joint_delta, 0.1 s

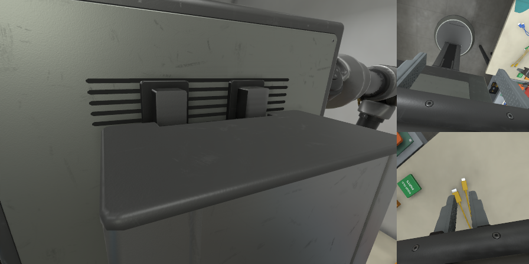R joints -45 95 -37 109 -24 -7 -58, 45 -564 111, -28 11 -95, 38 93 -1, 21. L joints 162 -3 -103 112 -31 57 -130, 261 -58 639, 0 0 -100, 0 -100 0, 110. Torso joints 912. Base. Camera -210 85 653, 86 -39 -32, -41 -91 3

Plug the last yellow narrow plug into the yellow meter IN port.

R506463515478473490477500 L501500501500500500501500 B500500500
